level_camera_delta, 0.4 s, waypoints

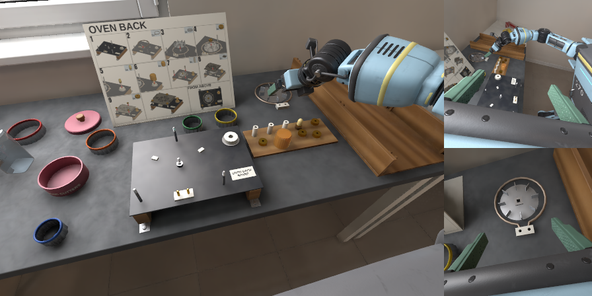R 216 398 604, -16 77 62, 97 1 23, 110. L -295 65 235, 92 32 24, 25 0 -97, 110. Base. Head -14 49. Camera 1285, 0 75 66, 100 0 0

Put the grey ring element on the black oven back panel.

R501505500500500499500 L500501500 B500500500
